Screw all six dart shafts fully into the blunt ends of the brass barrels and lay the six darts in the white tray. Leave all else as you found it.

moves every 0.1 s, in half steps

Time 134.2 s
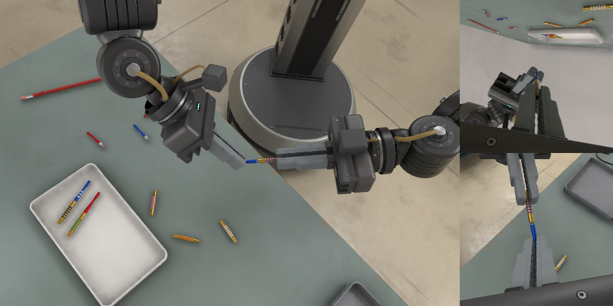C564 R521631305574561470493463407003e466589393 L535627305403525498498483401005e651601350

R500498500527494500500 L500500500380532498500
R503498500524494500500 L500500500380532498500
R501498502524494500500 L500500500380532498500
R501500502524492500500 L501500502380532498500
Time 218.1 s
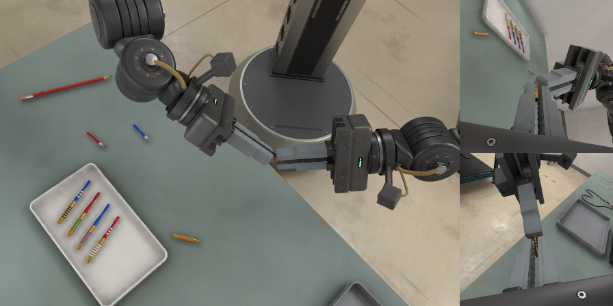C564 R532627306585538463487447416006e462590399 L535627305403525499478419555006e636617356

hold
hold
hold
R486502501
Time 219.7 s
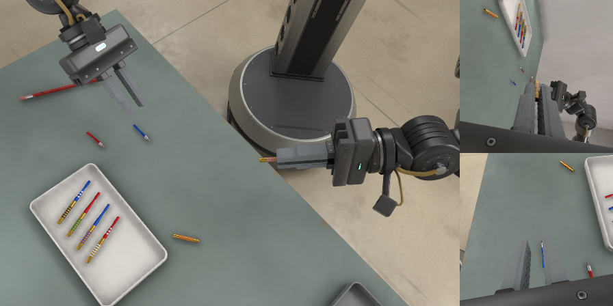C564 R475644335552568449434494425016e448594434 L535627305403525498475405521006e635618357

R471562518520518503500
R506548491
R512524486
L503500500
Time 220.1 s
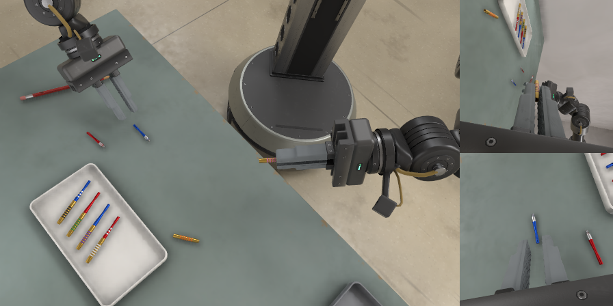C564 R472654336547573451428500430016e448596434 L535627305403525498475405520006e635618357

hold
hold
R508510494
R515520487
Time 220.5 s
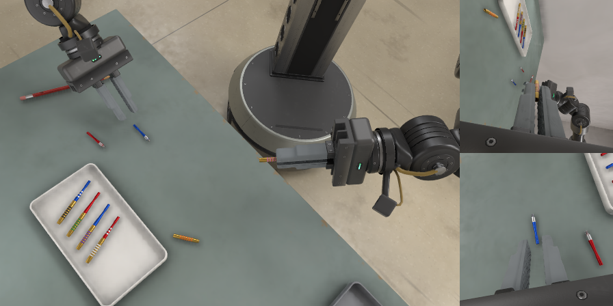C564 R473654336547573451428500430016e448596434 L535627305403525498475405521006e635618357

R518524484
R515520487
R512516489
R509512491e502510489
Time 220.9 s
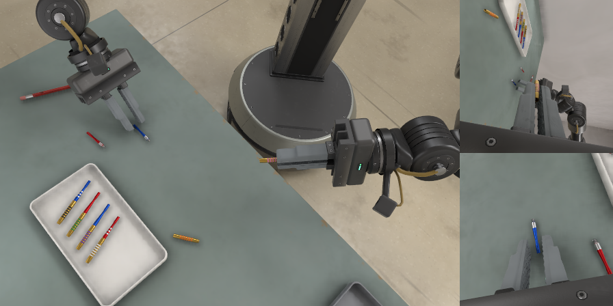C564 R476659333547573451428500430016e449596431 L535627305403525498475405520006e635618357

R505508494
R503504498500502500484
hold
hold
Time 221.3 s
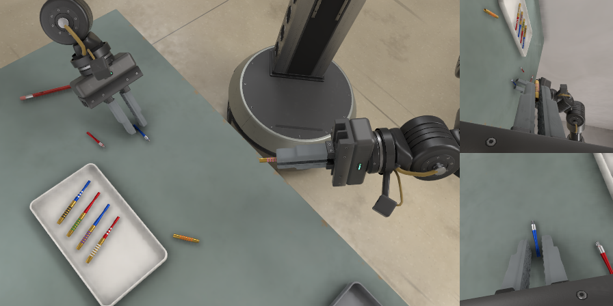C564 R476660333547573451428500431009e449597430 L535627305403525498475405521006e635618357

R500500500
hold
hold
R500474500498498501500
R502448499494498502500
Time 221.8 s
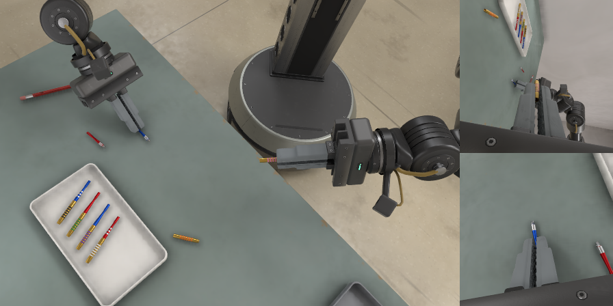C564 R476660333547573451428500431003e449597430 L535627305403525498475405520006e635618357

R508420487473496507500
R518414477453494514500
R532420462439490517500
R542436449431488518500
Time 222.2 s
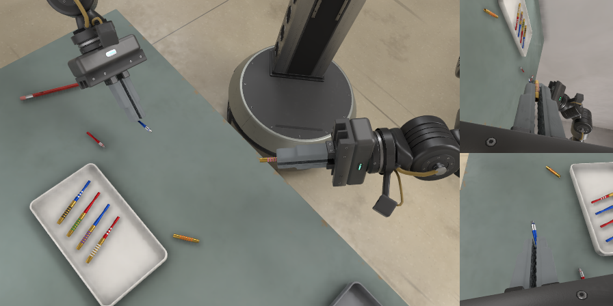C564 R478645329544565438431481430003e447598437 L535627305403525498475405521006e635618357

R550458444430486516500
R557468442429482515500
R562478445431476513500
R566484445433470514500
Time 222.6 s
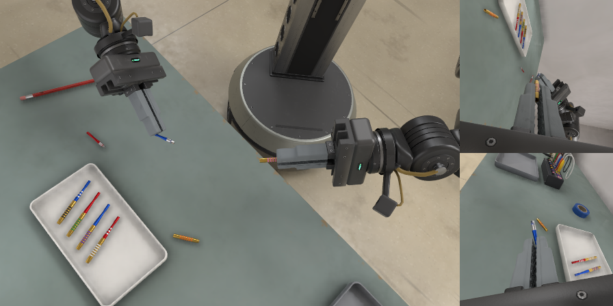C564 R490636317548533419444440443003e447601436 L535627305403525498475405521006e635618357

R573488447439466517500e516504417
R580488450442462520500e521504403
R591484459448462523500e528502406
R595484468455464523500
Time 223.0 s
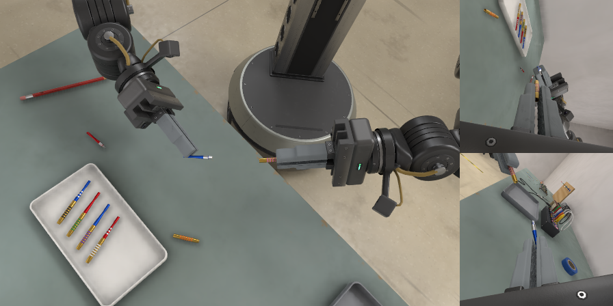C564 R505633308565509424466415460003e451602420 L535627305403525498475405520006e635618357

R586482482470476517500
R570484494484488509500
R541490502
R517494503
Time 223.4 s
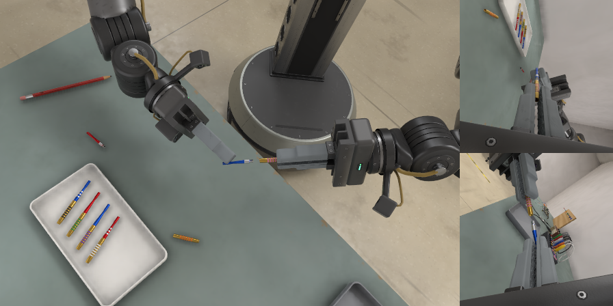C564 R518631306572504431476408470003e454602412 L535627305403525498475405520006e635618357

hold
hold
hold
R504500499
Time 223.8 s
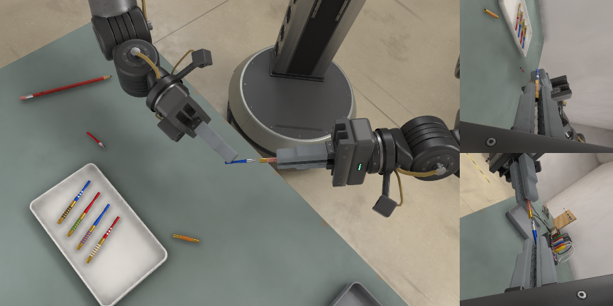C564 R519630306572504431476408469003e454602412 L535627305403525498475405521006e635618357

R507500500
hold
hold
R503500500
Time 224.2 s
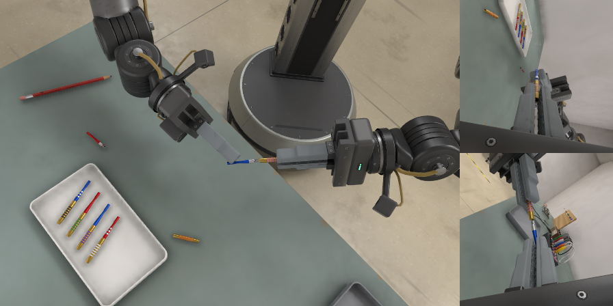C564 R520630306572504431476408469003e454602411 L535627305403525498475405520006e635618357

R506498501
R507498500
R506498501501500502500 L500500500493502500500
R503498500508498501500 L500498500456512500500
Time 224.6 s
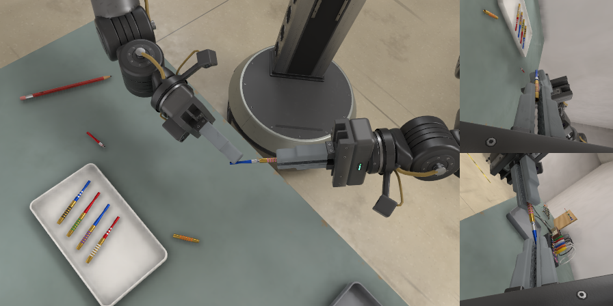C564 R520630306572505431477408469003e455602411 L535627305403525498475406524006e635618357

R500498500516496501500 L500498500413522499500
R502498499520494500500 L500498500386528499500
R503500500522494499500 L501500502380530498500
R503498500523494501500 L503500500380532498500
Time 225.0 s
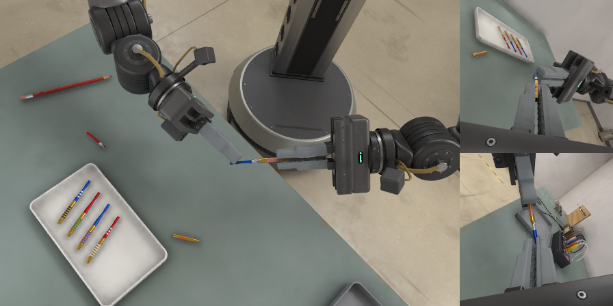C564 R521630306575514435478413456003e455599411 L535627305403525498485449585006e638618356

R500498500523494501500 L501500502380532498500
R500498500523494501500 L500498500380532498500
R500500500522494499500 L500500500378530499500
R502498499522496499500 L500498500377532498500e529484489
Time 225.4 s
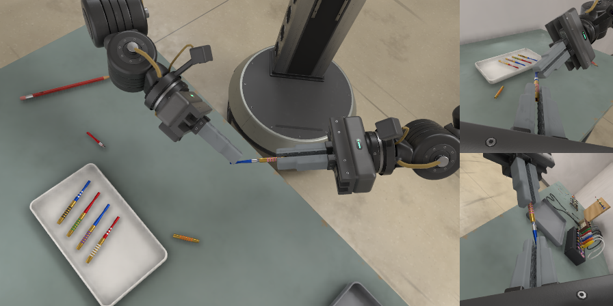C564 R520630306577524441480421442003e455595410 L535627305403525498505526596006e641617354

R502500499523496501500e509474486 L501500502380530498500
R502498499523494501500 L501498502378532499500
R502498499521494502500 L501500502380532498500
R502500499520496500500 L500500500380532498500
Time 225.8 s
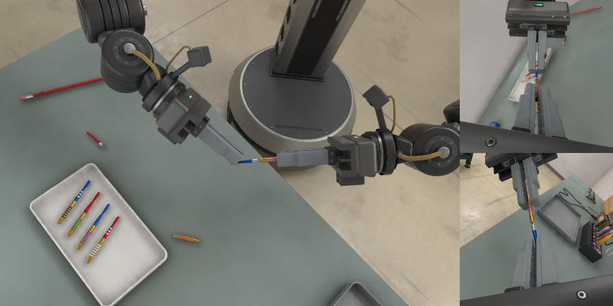C564 R521630305579533448484430431003e457591407 L535627305403525498522587544006e647614352

R499498498522496499500 L500500500380530498500
R500500500522494499500 L500500500380530498500
R502498499522494499500 L501500502381530500500
R502498499523494501500 L503500500380532498500
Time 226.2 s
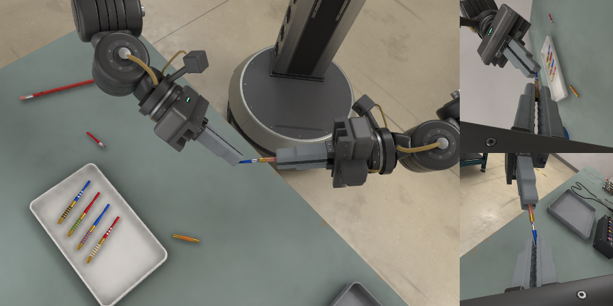C564 R521630305581539457486441420003e460588403 L535627305403525498524590463006e650609351

R502498499523494501500 L500500500380532498500
R500498500520494500500 L500498500380532498500
R500500500520496500500 L500500500380532498500
R500498500522496499500 L500500500380532498500
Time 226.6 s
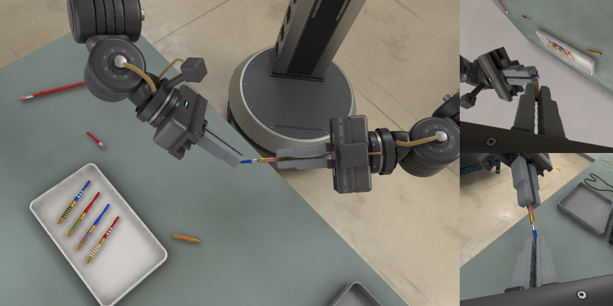C564 R520630305582546466489453412003e463585399 L535627305403525498510533406006e651604350

R502498499523496501500 L500500500380532498500
R502498499523494501500 L501500502380532498500
R502498499522494499500 L501500502378530499500
R502500499522494499500 L501500502380532498500
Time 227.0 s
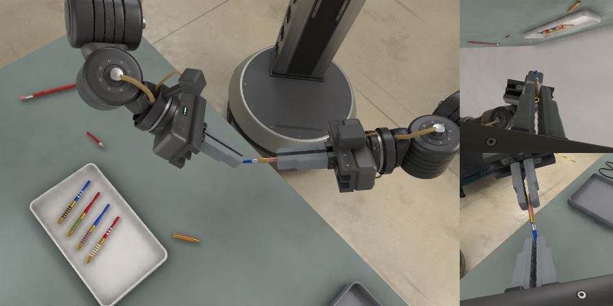C564 R521629305583550476493467406003e467583393 L535627305403525498490454412006e650599350

R500500500520494500500 L500500500380532498500
R500500500520494500500 L500500500380532498500
R500500500523496501500 L500500500381532500500
R502500499523494501500 L500500500380532498500
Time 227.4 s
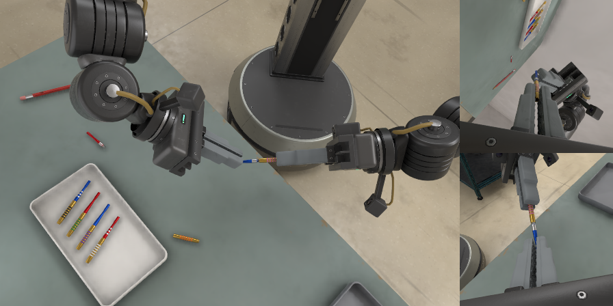C564 R521629305584553487497481402003e472581388 L535627305403525498476406475006e647595351

R502498499520494500500 L502498499387530498500
R502500499513496501500 L500500500424520498500
L500500500467508499500
hold
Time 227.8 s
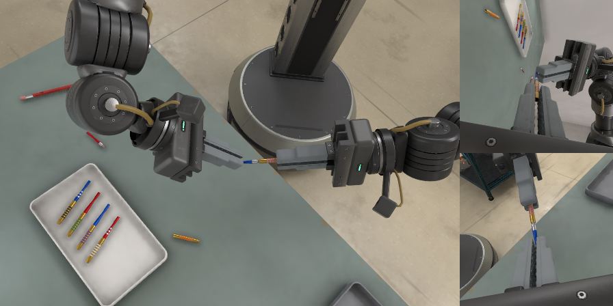C564 R521629305584554493499489401003e476581383 L535627305403525498475405520006e644593352

L501498502500500500500
hold
R500500500500500500510
R500500500500500500509
hold
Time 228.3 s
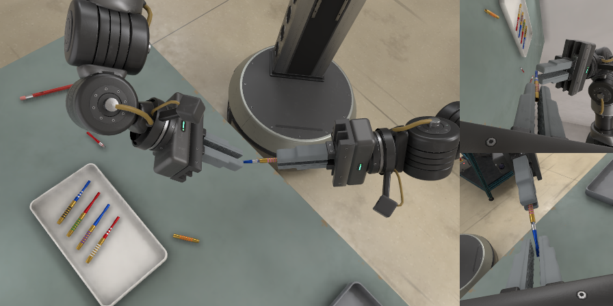C564 R521629305584554493499489401013e476581383 L535627305403525498475405520006e644592352

hold
R500502500
R502506499 L500500500
R502510499
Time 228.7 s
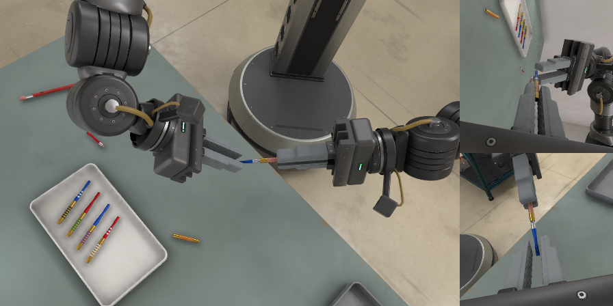C564 R521630305584554493499489401012e477581383 L535627305403525498475405520006e644592352

hold
hold
hold
R501498502500500500488
hold
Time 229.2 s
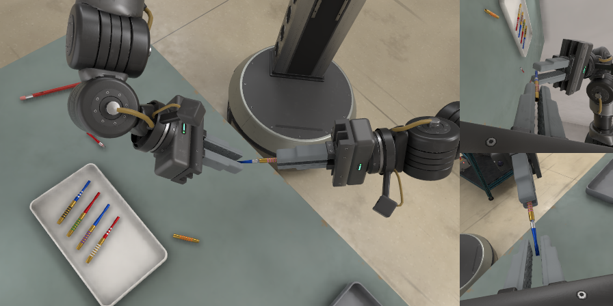C564 R521631305584554493499489401012e477582383 L535627305403525498475405520006e644592352

hold
hold
hold
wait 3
L500500500500500500510
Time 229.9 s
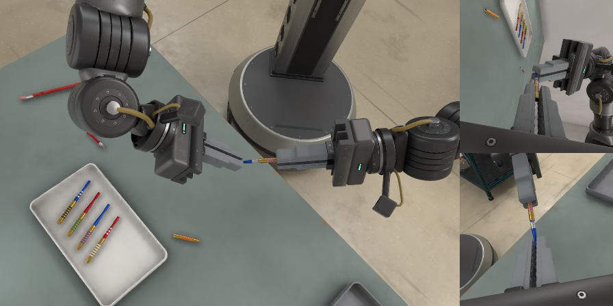C564 R521631305584554493499489401003e476582383 L535627305403525498475405520006e644592352

L500500500500500500507
hold
hold
R500500500494502499500 L501498502523494501500
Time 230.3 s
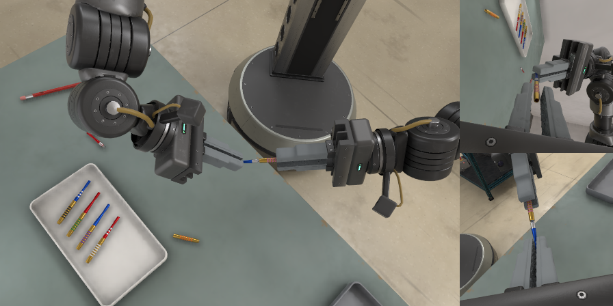C564 R521631305584554493499489401003e476582383 L535627305403525498475405519013e644593352

R500500500484504499500 L501498502567482501500
R500500500474508499500 L501500502603474502500
R500498500470508500500 L501500502620470502500
R500498500470508500500 L500500500620470502500
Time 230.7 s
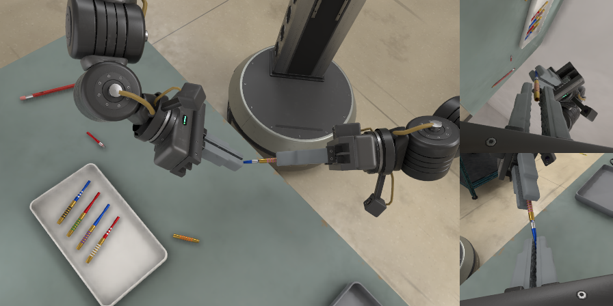C564 R521631305583552481495473404003e471583389 L535627305403525499479415452013e647595351

R500498500470508500500 L500498500622468501500
R500500500470508500500 L500500500622468501500
R498498501470508500500 L501498502620468502500
R498498501470508500500 L502500499620468502500
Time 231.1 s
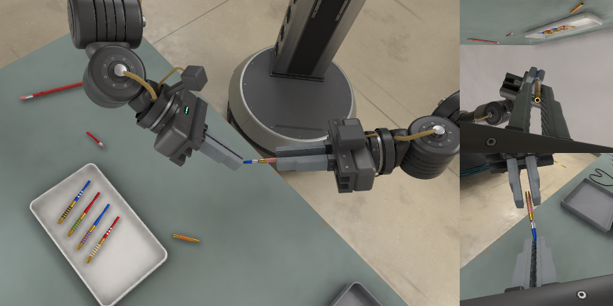C564 R521631304582546466490454412003e465585396 L535627305403525498496477403013e650600350

R500498500470508500500 L502500499620468502500
R500500500469508498500 L500500500622470501500
R500500500469508498500 L500498500620470502500
R500500500470508500500 L500500500620470502500
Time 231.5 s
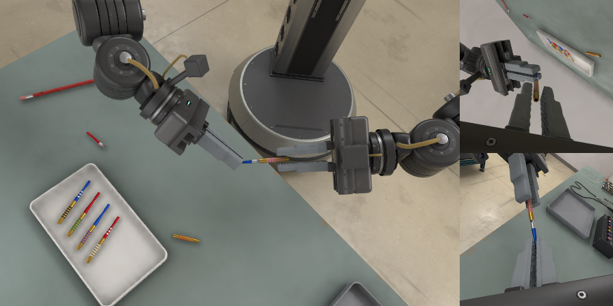C564 R521631304580537453485437424003e460589402 L535627305403525499515555418013e651605350

R500498500470508500500 L500500503619468500500e498518501
R501498502470508500500 L501498502620468499500
R501500502470508500500 L501498502620470502500
R500500500470508500500 L500500500620470502500
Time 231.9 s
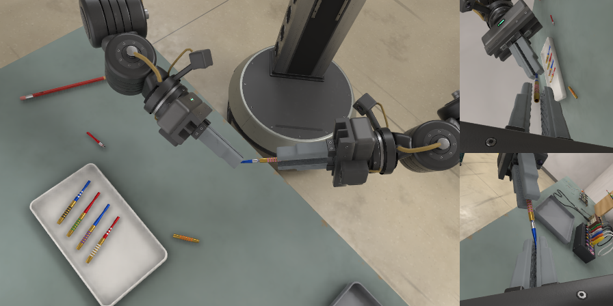C564 R521631304577527443481423439003e457593407 L535627305403525498525596487013e650609351

R500500500470508500500 L500500500620470502500
R500498500470508500500 L500498500620468499500
R501500502470508500500 L501500502620468502500
R501498502469508498500 L500498500620468502500
